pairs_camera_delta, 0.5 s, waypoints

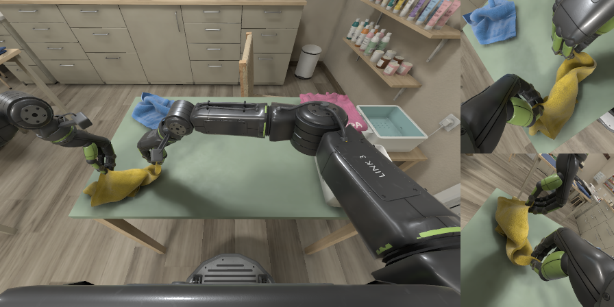R -232 25 564, -7 62 78, -97 -22 9, 2, tips 16 42 122, 20 59 125, 5 58 125, -12 53 122, -27 55 110. L -372 49 522, 4 91 40, -14 41 -90, 0, tips 16 -43 122, 21 -59 125, 5 -57 124, -12 -54 122, -28 -56 109. Base. Head 0 52. Camera 521, 0 -62 -79

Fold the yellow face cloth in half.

R: position x=+34 y=-35 z=-47 rotation rx=-1.1 ry=+8.5 rz=+15.0 grip=-2 thumb thumb_x=+2 thumb_y=+15 thumb_z=-6 index index_x=+0 index_y=-13 index_z=-5 middle middle_x=+0 middle_y=-5 middle_z=-2 ring ring_x=+0 ring_y=+0 ring_z=+0 little little_x=+0 little_y=+0 little_z=+0 | L: position x=+8 y=-51 z=-46 rotation rx=+14.8 ry=+2.6 rz=-0.4 thumb thumb_x=+1 thumb_y=-14 thumb_z=-6 index index_x=-1 index_y=+11 index_z=-4 middle middle_x=+0 middle_y=+4 middle_z=-2 ring ring_x=+0 ring_y=+0 ring_z=+0 little little_x=+0 little_y=+0 little_z=+0 | base forward=+0 left=+0 turn_left=+0.0
